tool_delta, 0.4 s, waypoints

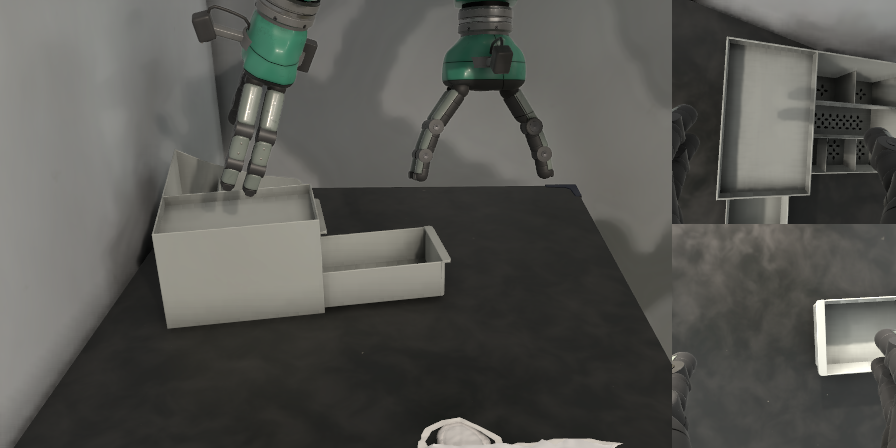R 155 302 799, -4 96 -28, -99 -7 -11, 126, tips 0 -75 145, 12 74 146, -12 74 147. L -116 248 761, -40 91 14, -13 -21 97, 125, tips 0 70 146, 12 -71 147, -12 -73 147. Camera 441, -2 42 91, 100 5 0

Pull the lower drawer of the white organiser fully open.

R504499489500500500500t500500501i500500500m500500500 L504507463500500500501t500505499i500497500m500498500
